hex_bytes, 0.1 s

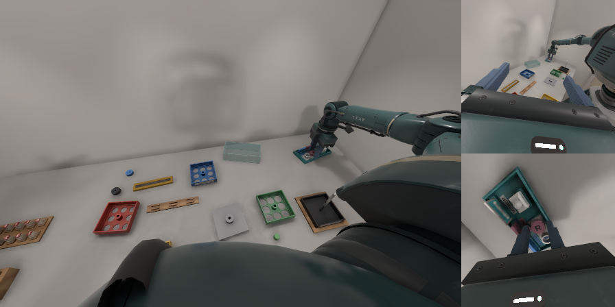R 380 503 519, 0 100 0, 9 0 -100, 34. L -422 203 40, 72 7 69, 69 7 -72, 110. Base. Head -25 45. Camera 534, 0 71 71, 100 0 0

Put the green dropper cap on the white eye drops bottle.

7FF80C78C800800800B0A800800800800800800000800800800800800
